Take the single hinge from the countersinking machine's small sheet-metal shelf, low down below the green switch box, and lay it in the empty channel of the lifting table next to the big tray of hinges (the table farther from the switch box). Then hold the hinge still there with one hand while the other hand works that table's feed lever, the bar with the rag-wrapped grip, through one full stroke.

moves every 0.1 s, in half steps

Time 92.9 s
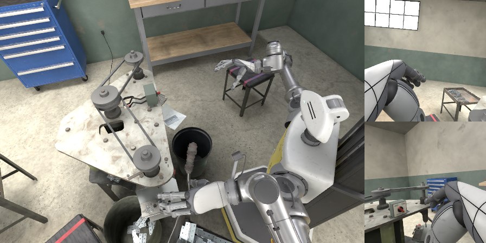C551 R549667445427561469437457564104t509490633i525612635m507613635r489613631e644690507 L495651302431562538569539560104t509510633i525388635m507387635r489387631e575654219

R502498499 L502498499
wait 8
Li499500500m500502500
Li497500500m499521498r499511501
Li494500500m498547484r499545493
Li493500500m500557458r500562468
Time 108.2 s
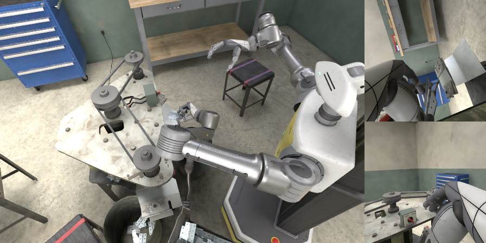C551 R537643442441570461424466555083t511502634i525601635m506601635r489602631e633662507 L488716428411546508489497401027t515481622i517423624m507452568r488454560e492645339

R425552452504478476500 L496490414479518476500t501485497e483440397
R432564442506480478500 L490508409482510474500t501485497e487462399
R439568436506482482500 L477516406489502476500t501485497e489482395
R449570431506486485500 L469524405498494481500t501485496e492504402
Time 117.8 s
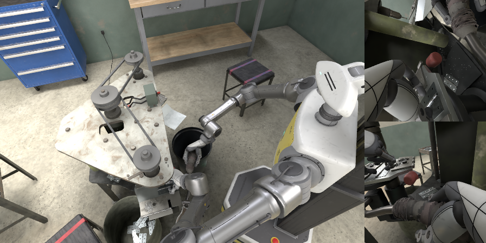C551 R507768381493571430401500511022t515532634i525570635m506570635r489570631e597719473 L476749343444580478540503409013t516470622i518429623m507453580r489456571e499658261

R506530495484504502500
hold
R508518491 L502508496
R508516491493504501500
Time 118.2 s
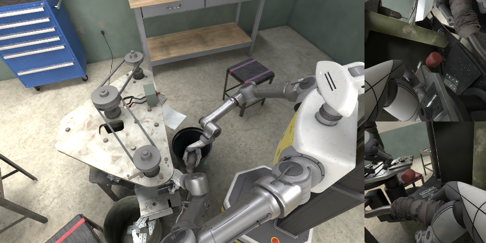C551 R507770382492568427401499510022t515531634i525570635m506570635r489570631e597718474 L476749343444580478540503409012t516470622i518429624m507453580r489456571e499657261

hold
hold
R511504489497504500500t500498500i500502500m500502500r500502500
R511494489502504499500t499495500i500506500m500506500r500506500
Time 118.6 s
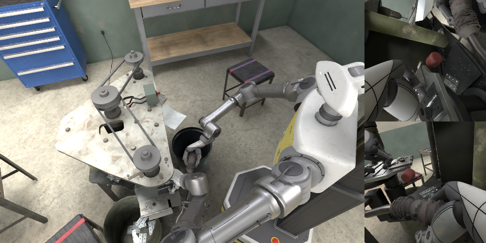C551 R507770382492569428400500510023t515531634i525570635m506570635r489571631e597718474 L476749343444580478540503409012t516470622i518429624m507453580r489456571e499657261

R509480488509504498500t499492500i500509500m500508500r500509500 L501512494t499504502
R509468485516506500500t498490500i500510501m500510500r500510500e512528480 L501514494
R506456482522506498500t498489500i500511501m500510500r500510500e500520480 L501518494
R507450479526506497500t498489500i500511500m500511500r500511500 L502518496
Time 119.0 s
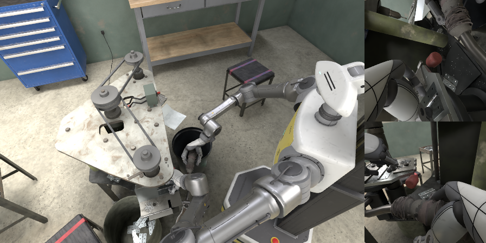C551 R507763381495577436400501509047t513519634i525582636m506582635r489583632e596718473 L476750343444580478540503409012t516470622i518429624m507453580r489456571e499658261

R507446477530506499500t498489500i500510500m500511500r500511500 L502520496e493510511
R506448475530506499500t498490500i500510500m500511500r500511500 L502520496
R506450472528506501500i500507500 L502520496
R505452471528504501500 L502520496
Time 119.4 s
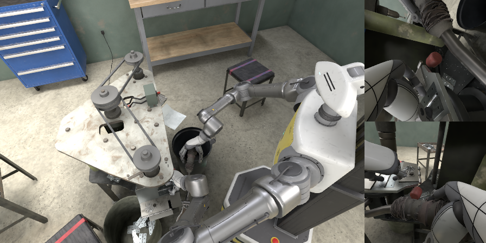C551 R507753379496588452401501510071t512508634i525594636m506595635r489595632e585712470 L476753343444580478540503409012t516469622i518429624m507453580r489456571e498660262

R506460472526504500500 L502518496
R507468474523504500500 L502516496
R507476477518504501500 L502514496
R508482481512504503500
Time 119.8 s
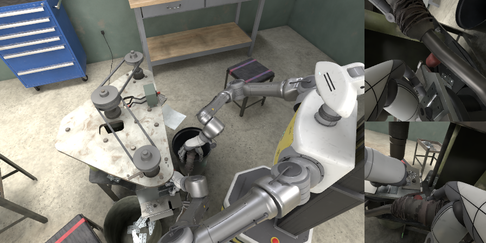C551 R506743375498595470401501510075t511506634i525596636m506597635r489597632e573704465 L476755343444580478540503409012t516469622i518429624m507453580r489456571e498661263

R506492488505504503500
hold
hold
R503500500
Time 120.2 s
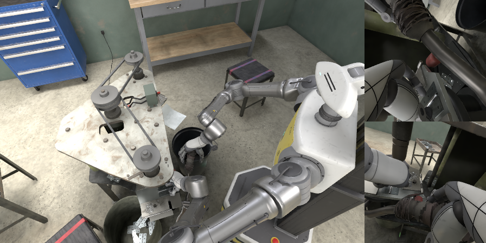C551 R507742373497596472401500511075t511506634i525596636m506597635r489597632e572703463 L476755343444580478540503409012t516469622i518429624m507453580r489456571e498661263

R503496500t500497500i500503500m500503500r500503500 L502506496t499506502i500498500
R502480506t499493499i500506500m500506500r500506500 L502496496t498511502i499494500
R503460513t499491499i500509500m500509500r500509500 L504484499t497516501i499491500
R504442522t499491500i500509500m500509500r500509500e501474517 L507468505500502500500t498515500i499493500
